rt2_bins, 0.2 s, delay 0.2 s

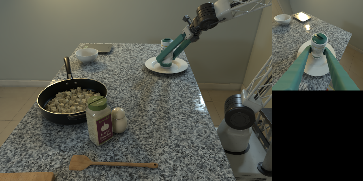R 440 -303 71, 36 -58 -73, -85 -53 0, 75. Camera 577 1019 608, 4 -86 -51, -100 -4 0

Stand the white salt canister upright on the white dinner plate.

0 128 128 128 128 128 128 114
